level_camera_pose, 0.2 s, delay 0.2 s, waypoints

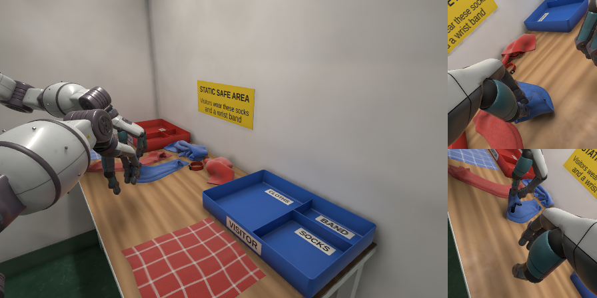R -320 386 688, 0 100 0, 24 0 97, 44, tips 21 26 153, 30 90 155, 6 90 154. L -357 383 903, -1 100 -1, -98 -1 -21, 0, tips 21 -46 154, 27 -66 155, 4 -62 155. Base. Camera 477, 0 36 93, 100 -1 0
R420596422500600500524500597044t500500500i500500500m500500500 L411596476499600499402499479000t500500500i500500500m500500500 B500500500

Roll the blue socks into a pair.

R420597422500600500525500597045 L407596475499600499401499485000t505463485i501524489m502511494
